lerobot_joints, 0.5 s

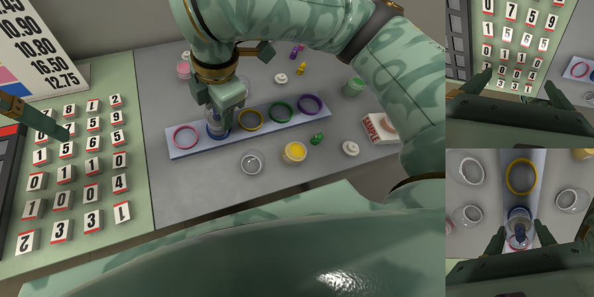R joints 94 24 -71 123 139 -137 -137, 407 -69 882, 1 0 -100, -96 -27 0, 58. L joints 105 63 -63 134 161 -139 127, 388 254 963, 1 0 -100, 1 -100 0, 110. Torso joints 184. Base. Camera 195 -17 1191, 38 -11 -92, -29 -96 0
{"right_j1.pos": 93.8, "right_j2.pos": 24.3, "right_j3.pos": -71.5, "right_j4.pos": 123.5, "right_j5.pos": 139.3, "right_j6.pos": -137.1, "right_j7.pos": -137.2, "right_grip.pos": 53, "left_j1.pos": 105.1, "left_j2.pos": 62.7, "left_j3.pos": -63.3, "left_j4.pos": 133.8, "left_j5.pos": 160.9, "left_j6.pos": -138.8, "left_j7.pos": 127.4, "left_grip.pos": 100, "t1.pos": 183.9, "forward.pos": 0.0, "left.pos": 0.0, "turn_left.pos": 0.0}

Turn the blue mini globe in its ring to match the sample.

{"right_j1.pos": 93.7, "right_j2.pos": 24.2, "right_j3.pos": -71.7, "right_j4.pos": 123.7, "right_j5.pos": 139.0, "right_j6.pos": -137.3, "right_j7.pos": -137.3, "right_grip.pos": 64, "left_j1.pos": 105.1, "left_j2.pos": 62.7, "left_j3.pos": -63.3, "left_j4.pos": 133.8, "left_j5.pos": 160.9, "left_j6.pos": -138.8, "left_j7.pos": 127.4, "left_grip.pos": 100, "t1.pos": 183.8, "forward.pos": 0.0, "left.pos": 0.1, "turn_left.pos": 0.0}
